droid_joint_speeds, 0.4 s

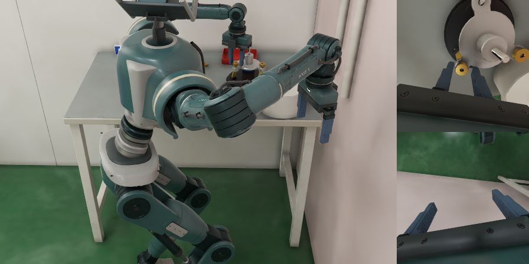R joints 3 118 16 113 123 -95 28, 331 -374 316, 0 0 -100, 0 100 0, 110. L joints 81 74 -79 108 88 -93 -105, 415 377 127, 0 0 -100, 67 -74 0, 36. Torso joints 300. Base. Camera -214 -1224 977, 23 79 -57, 96 -29 -2

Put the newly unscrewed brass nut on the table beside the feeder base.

[0.00, 0.00, 0.00, 0.00, 0.00, 0.00, 0.00, 0.00, -0.05, -0.02, 0.06, -0.02, 0.00, -0.03, 0.47, 0.88, -0.001, 0.000, 0.000, 0.000]
